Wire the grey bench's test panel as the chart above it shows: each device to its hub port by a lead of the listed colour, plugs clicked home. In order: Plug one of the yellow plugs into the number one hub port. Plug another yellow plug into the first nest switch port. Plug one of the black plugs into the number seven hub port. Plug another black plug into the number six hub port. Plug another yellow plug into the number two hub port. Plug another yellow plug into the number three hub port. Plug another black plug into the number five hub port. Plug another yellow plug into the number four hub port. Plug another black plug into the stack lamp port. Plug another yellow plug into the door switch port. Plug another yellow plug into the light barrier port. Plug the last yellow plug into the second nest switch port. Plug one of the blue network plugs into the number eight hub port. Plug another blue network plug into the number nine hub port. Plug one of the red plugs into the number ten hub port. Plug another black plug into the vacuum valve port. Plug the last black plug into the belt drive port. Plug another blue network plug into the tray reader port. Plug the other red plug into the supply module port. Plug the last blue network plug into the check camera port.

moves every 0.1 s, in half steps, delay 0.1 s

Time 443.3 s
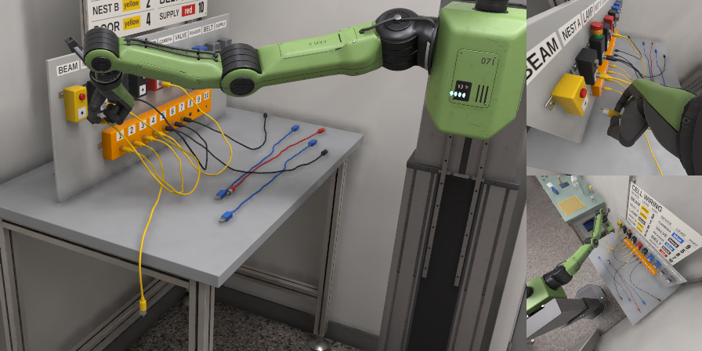C524 R416618582458591504557522579000t518538605i518561607m507545563r490543555e492580576

R486502508500494504500t500506497i501493497
hold
hold
Rt501507496m500500501
Rt501508496i502492496
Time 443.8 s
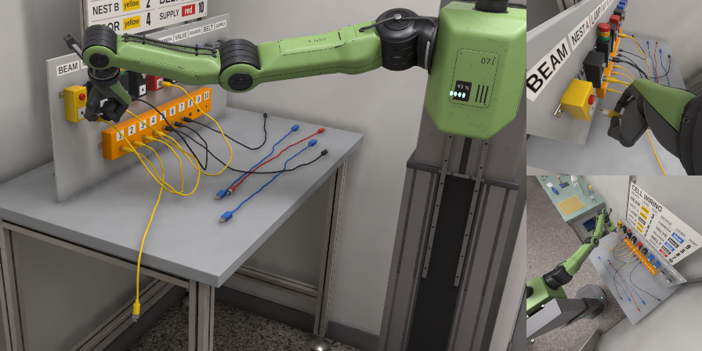C524 R414619584456590503554524581000t517538606i518561607m507545562r490543555e492580577

hold
Rt501509495i501491496
hold
Ri501490495
R502498501502498501500t501510495
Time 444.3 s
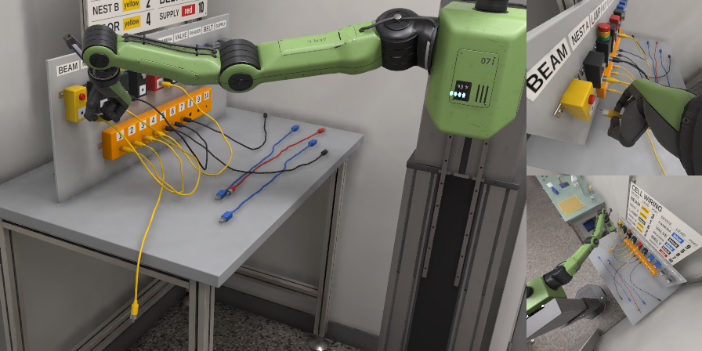C524 R414619584456590503554523581000t517538605i518561607m507545563r490543555e492580577

R502496501503496499500t501511494
R499496504503492499500i502489495
R495496507503492499500
R493496508500494500500
R492496505497496501500
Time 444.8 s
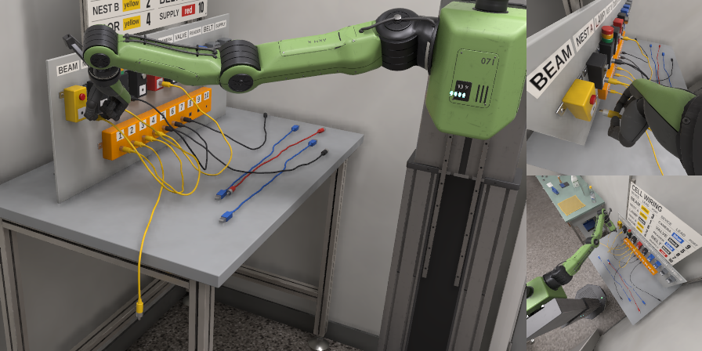C524 R413618585457590503550521584000t517538606i518561607m507545563r490543555e492581578

R492498504
R492500504497500503500
R492500504497500503500
R492498504497500503500
hold
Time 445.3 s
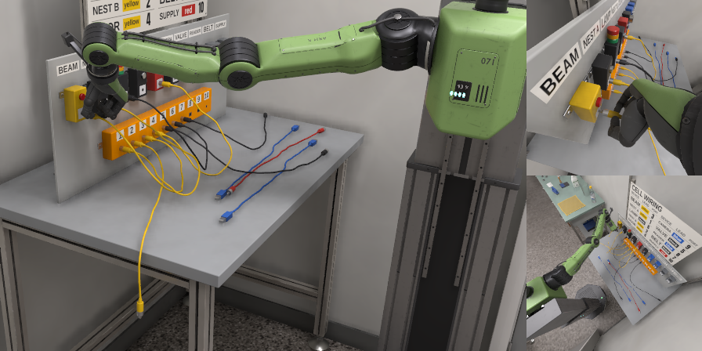C524 R411618586455589500548524584000t516538606i518561607m507545563r490543555e492579578

R497500503t502512493i502488493
Rt503514492i503487492
Rt503515491i503485491
Rt503517489i503483489
hold
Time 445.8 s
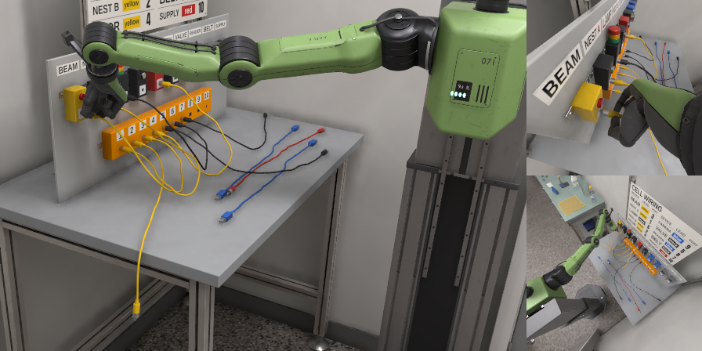C524 R411618586455589499548525584000t517538605i521561608m507545563r490543555e492579578

Ri501483489
R494498500497498501500
R491498501495500502500
R492500505495500502500
R490500509
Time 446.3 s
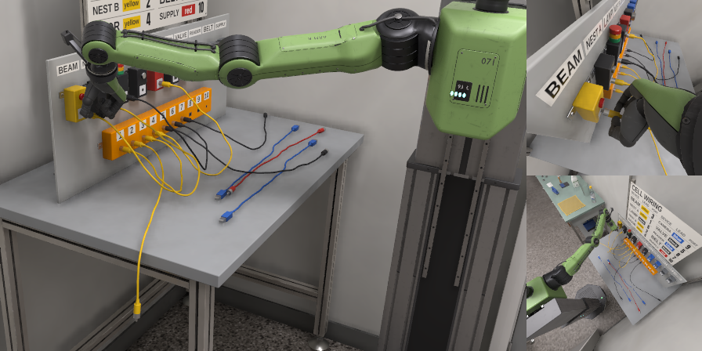C524 R410618586454589498548527583000t516538605i518561607m507545563r490543555e492578578

R488500508497498503500
R486500508495500502500
R486502508495500502500
R484502509495500502500
R485502507497498503500
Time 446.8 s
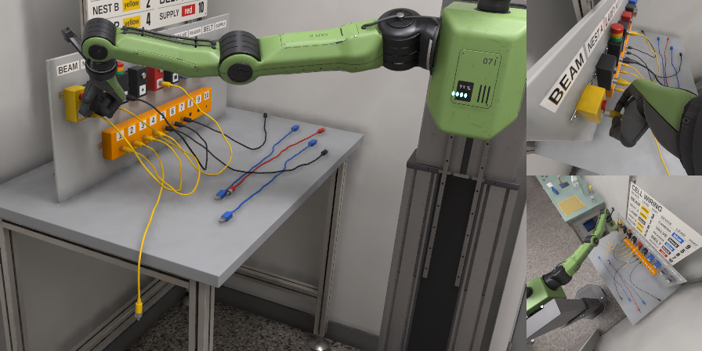C524 R409617587452588494547531582000t514539605i518561607m507545563r490543555e491576578

R492502505
R497502501501500498500
R502502501503500497500
R502502501
hold
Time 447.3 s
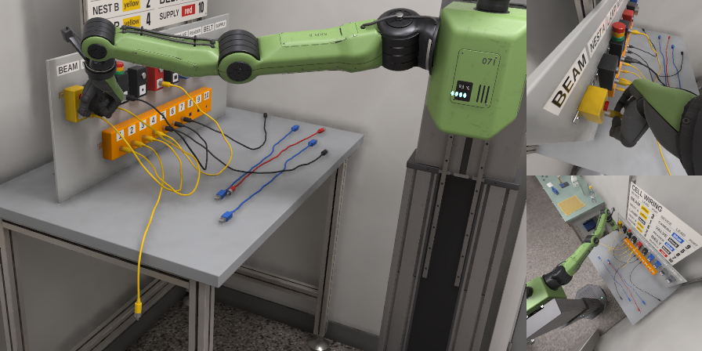C524 R409618587453588495548530583000t515539605i518561607m507545563r490543555e492576578

R502500501t506516491
hold
hold
hold
hold
